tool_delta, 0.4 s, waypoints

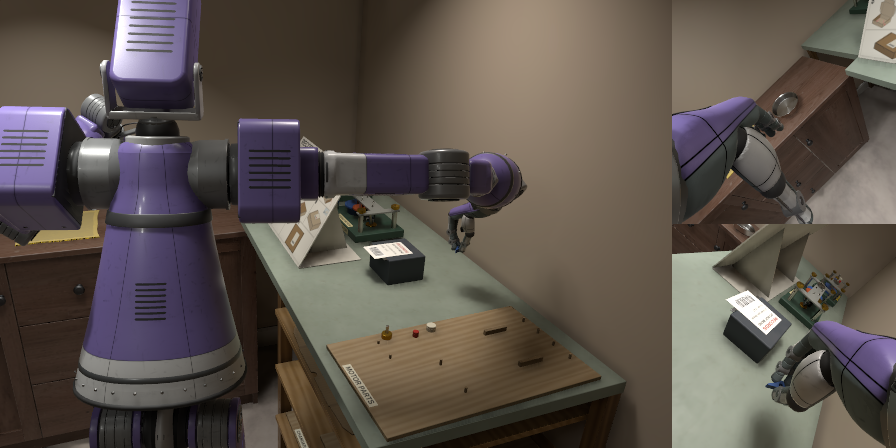R 335 585 1256, 0 100 -1, -51 1 86, 4, tips 15 35 124, 24 54 125, 6 54 125, -10 43 56. L -517 479 1354, 0 100 0, 11 0 -99, 96, tips 15 12 123, 21 -106 124, 4 -106 125, -13 -107 122. Base. Camera 725, 2 39 92, 100 -4 0

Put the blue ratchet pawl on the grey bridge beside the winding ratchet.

R496514494499500515496t503512496i498492497m500495498r500499500 L500500500500500500500 B501500500
